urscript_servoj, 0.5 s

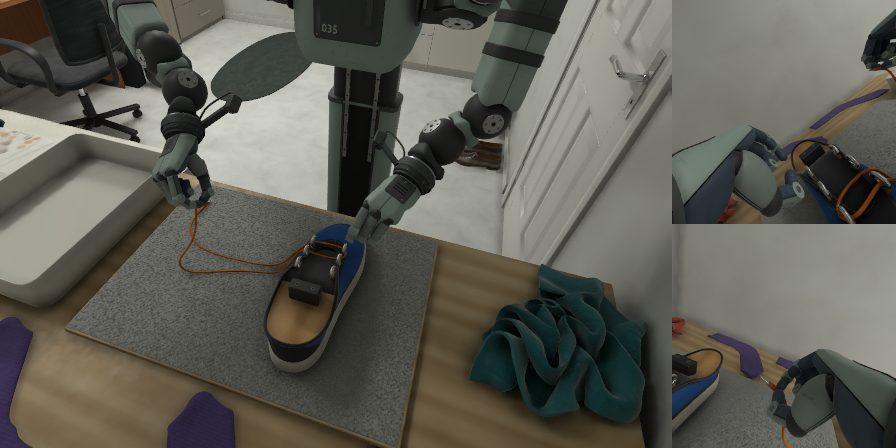R joints 105 45 57 112 12 35 -27, 580 -96 170, 29 53 -79, 96 -14 26, 0, tips 15 30 91, 16 44 92, 5 37 57, -8 35 51. L joints 126 19 -1 117 -41 38 -38, 552 142 155, 37 -40 -84, -89 11 -44, 7, tips 14 -25 90, 15 -53 92, 6 -36 62, -8 -34 56. Torso joints 742. Base. Camera 939 224 582, -68 -19 -71, -30 95 3
servoj([1.8272, 0.7863, 0.9873, 1.9570, 0.2034, 0.6093, -0.4764]) # right
rq_move(255) # right
set_thumb([0.015, 0.030, 0.091]) # right
set_index([0.016, 0.044, 0.092]) # right
set_middle([0.005, 0.037, 0.057]) # right
set_ring([-0.008, 0.035, 0.051]) # right
servoj([2.1977, 0.3310, -0.0119, 2.0389, -0.7198, 0.6684, -0.6698]) # left
rq_move(232) # left
set_thumb([0.014, -0.025, 0.090]) # left
set_index([0.015, -0.053, 0.092]) # left
set_middle([0.006, -0.036, 0.062]) # left
set_ring([-0.008, -0.034, 0.056]) # left
set_torso([0.742])
set_base([0.000, 0.000, 0.0000])

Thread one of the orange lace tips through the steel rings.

servoj([1.7197, 0.4551, 1.0270, 1.8104, 0.3964, 0.6514, -0.2614]) # right
rq_move(254) # right
set_thumb([0.015, 0.034, 0.089]) # right
set_index([0.017, 0.040, 0.090]) # right
servoj([2.1167, 0.1951, 0.1322, 2.0091, -0.5636, 0.8181, -0.5304]) # left
set_thumb([0.014, -0.024, 0.090]) # left
set_base([0.000, 0.000, -0.0002])
